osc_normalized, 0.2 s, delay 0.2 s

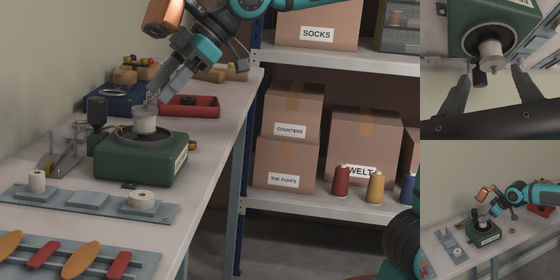R 460 471 147, 40 50 -77, -80 61 -2, 62. Camera -197 1373 414, 49 -82 -30, -84 -53 7

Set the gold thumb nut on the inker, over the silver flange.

[0.020, -0.142, -0.078, -0.158, 0.067, 0.125, 0.21]
